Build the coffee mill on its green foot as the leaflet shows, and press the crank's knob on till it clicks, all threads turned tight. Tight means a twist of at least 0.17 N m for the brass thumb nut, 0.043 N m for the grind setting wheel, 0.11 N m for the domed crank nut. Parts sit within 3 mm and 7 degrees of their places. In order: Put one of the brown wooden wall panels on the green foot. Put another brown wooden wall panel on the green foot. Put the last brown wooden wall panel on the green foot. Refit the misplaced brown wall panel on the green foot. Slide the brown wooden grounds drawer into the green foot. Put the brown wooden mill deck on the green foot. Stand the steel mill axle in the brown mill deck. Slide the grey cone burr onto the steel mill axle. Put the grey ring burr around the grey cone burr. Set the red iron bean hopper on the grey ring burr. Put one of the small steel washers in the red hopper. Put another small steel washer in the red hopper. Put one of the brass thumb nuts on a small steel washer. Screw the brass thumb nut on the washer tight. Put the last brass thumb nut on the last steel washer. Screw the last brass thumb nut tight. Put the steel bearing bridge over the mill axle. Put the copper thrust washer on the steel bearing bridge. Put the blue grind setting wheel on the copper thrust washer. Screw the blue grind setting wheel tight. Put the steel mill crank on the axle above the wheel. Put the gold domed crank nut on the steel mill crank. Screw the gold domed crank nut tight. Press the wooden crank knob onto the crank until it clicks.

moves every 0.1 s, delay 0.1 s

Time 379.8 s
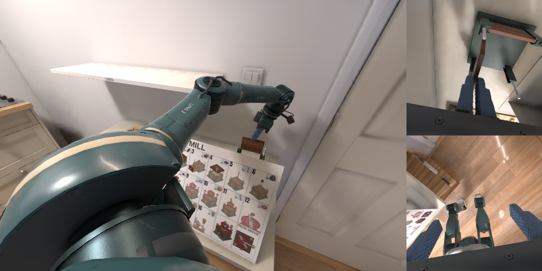C535 R595539249500600500554500416110e597498175 L555600389473596511461499408006e503537351 E557534

L500507500
L500508500
L500509500
hold
hold
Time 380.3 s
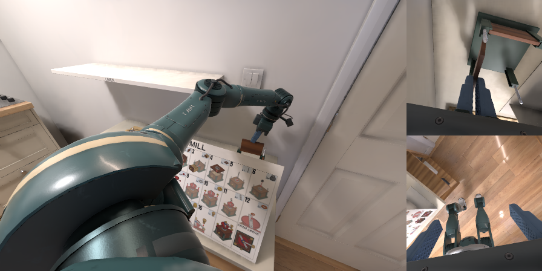C534 R595539249500600501554500416110e597498175 L556602389474596512461500408006e503538352 E557534

hold
L499502499
L499498499
L500497500
L500498500
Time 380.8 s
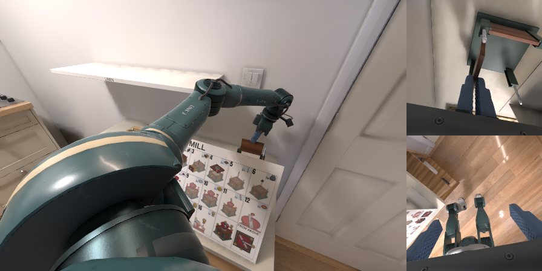C535 R595539249500600500554500416110e597498174 L555602389473596511461500408006e503538351 E557534

L501503500
L500508500
L500507500
hold
hold
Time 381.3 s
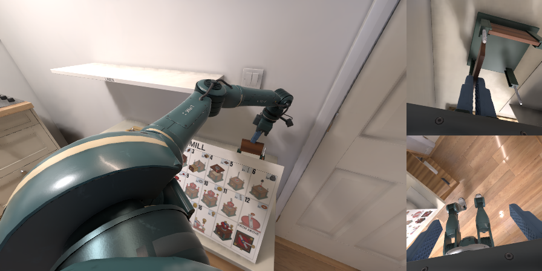C535 R595538249500600501554500416110e597498175 L556602389473596511461500408006e503538352 E557534

L500502500
L500498500
L500497500
L501498499
L501503499
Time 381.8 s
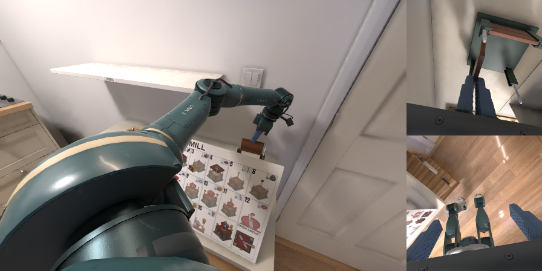C535 R595538249500600500554500416110e597498175 L555602389473596511461500408006e503538351 E557534

L501508500
L500507501
hold
hold
L499502500
L499498500
